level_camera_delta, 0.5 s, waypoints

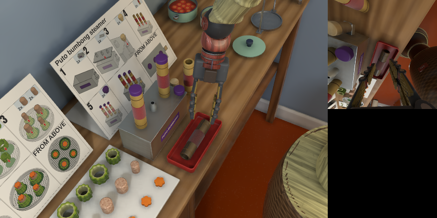R 63 870 708, -14 94 -30, 98 10 -15, 45. Camera 964, -5 77 64, 100 6 0

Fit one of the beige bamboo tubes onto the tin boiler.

R508477530549449502500
